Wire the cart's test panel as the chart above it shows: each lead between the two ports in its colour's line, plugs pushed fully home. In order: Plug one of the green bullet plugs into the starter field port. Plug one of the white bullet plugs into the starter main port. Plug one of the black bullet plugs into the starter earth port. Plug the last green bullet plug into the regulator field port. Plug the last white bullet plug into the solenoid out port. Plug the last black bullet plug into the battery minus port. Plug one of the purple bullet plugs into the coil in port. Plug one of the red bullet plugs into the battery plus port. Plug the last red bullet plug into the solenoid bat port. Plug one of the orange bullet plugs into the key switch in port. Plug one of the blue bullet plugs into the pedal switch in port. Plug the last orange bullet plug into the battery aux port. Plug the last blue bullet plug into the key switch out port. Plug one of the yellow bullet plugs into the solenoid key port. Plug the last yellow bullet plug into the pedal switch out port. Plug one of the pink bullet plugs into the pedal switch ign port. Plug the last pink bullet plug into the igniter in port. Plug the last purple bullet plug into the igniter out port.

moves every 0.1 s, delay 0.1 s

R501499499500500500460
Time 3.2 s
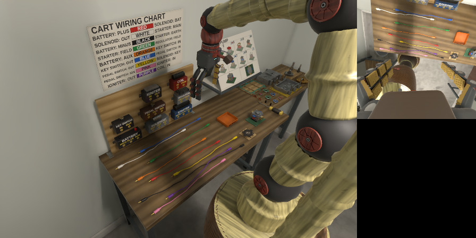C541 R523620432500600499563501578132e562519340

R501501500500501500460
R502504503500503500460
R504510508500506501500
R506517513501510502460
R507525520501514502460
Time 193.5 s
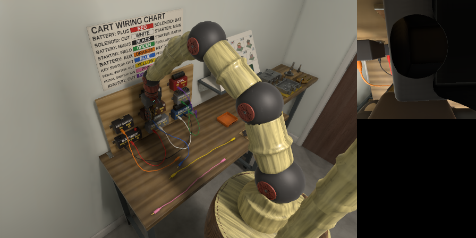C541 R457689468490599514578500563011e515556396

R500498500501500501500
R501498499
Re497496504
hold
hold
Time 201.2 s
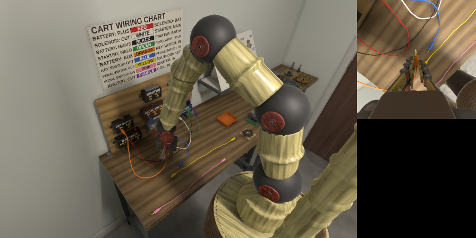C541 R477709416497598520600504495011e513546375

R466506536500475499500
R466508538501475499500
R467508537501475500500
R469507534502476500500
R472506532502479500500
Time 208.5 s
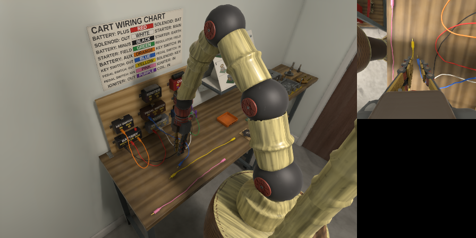C541 R496709426494598479424509564020e526549399

R503508503501494500500e494511509
R502502500501497500500e495506504
R500500499e496505503
Re496504502
hold
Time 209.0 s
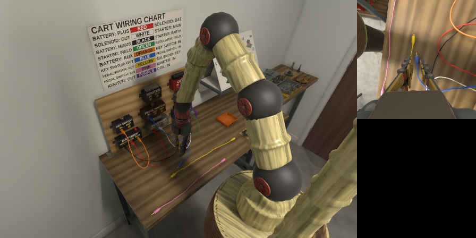C541 R497713428496598479419509558020e525551401

hold
hold
R502503499
R503509500
R504518500
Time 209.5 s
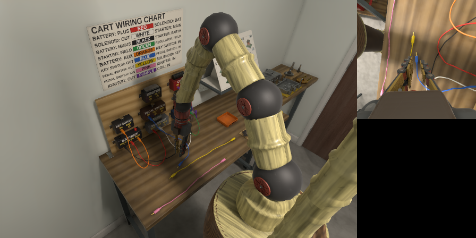C541 R497715428496598479419509558020e525553402

R504526501
R506533501
R506533501
R504526499
R502518498
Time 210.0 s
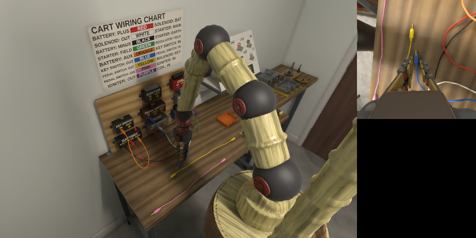C541 R500730429496598478419509558020e522565410

R501510498
R501507497
hold
hold
R501501499500500500480
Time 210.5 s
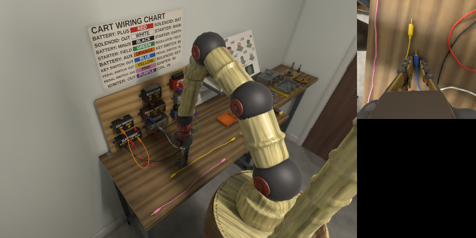C541 R500735429495598479419508558020e521568412

hold
hold
hold
hold
R499500499
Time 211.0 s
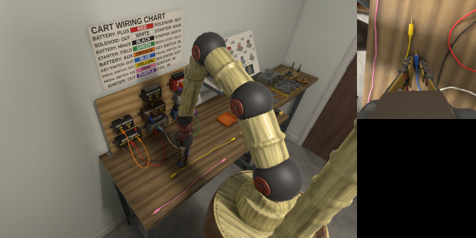C541 R500735428496598479419509558012e521568412

hold
hold
hold
hold
hold
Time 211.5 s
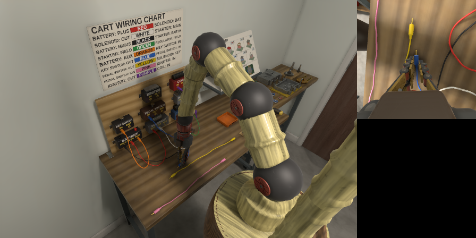C541 R500735428496598479419509558011e521568412

hold
R499494500
R498486500
R498474498500503500500
R497464496500507500500
R495456493500513500500
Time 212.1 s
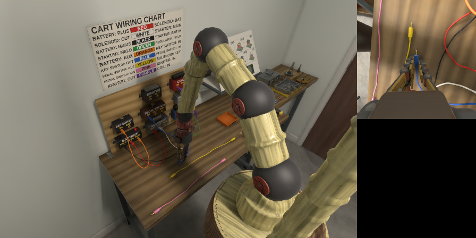C541 R499726428494598480422508562011e523560407

R493451490501520501500
R491448489501524501500
R490447488500526501500
R487449490500527501500
R482452493500528501500
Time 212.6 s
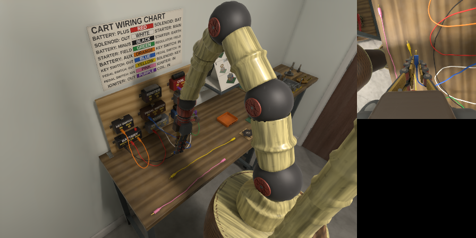C541 R493696423484598488461505592011e531539388

R472460500500527501500
R462469506501527500500
R454478511501527500500
R450481514501527501500
R450482515501527501500
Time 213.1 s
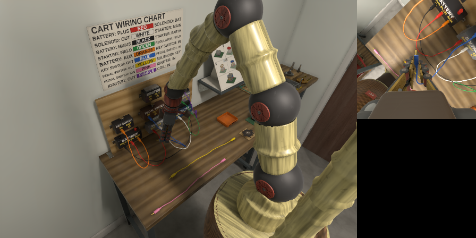C541 R473683427481598497506504600011e528533378

R451482515502527501500
R451482515502527501500
R452484515502528501500
R459496515501528501500
R467509515501526501500
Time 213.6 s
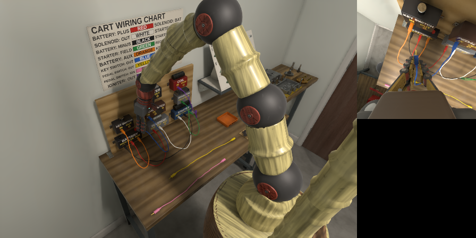C541 R445677436484598510558501582011e516537376

R480521513501522500500
R490525510501517500500
R496521508501512501500
R498513507501508501500
R498506507
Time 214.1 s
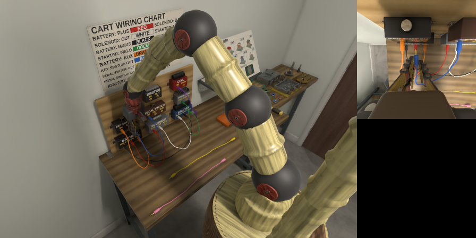C541 R438688441488598515576500565011e507546381

R496502507
R498500505
hold
hold
hold
